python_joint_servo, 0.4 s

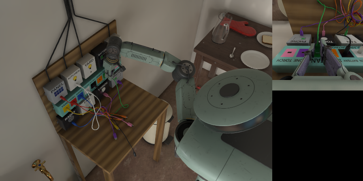R joints 60 108 -76 85 101 -94 29, 795 -134 207, 22 0 -98, 0 100 0, 15. Torso joints 604. Base. Camera 81 568 1250, 39 -51 -77, -80 -60 0
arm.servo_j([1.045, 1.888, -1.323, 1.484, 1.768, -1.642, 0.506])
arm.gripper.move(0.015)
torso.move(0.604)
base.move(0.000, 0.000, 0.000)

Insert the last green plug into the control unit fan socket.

arm.servo_j([1.016, 1.883, -1.334, 1.444, 1.752, -1.635, 0.490])
arm.gripper.move(0.001)
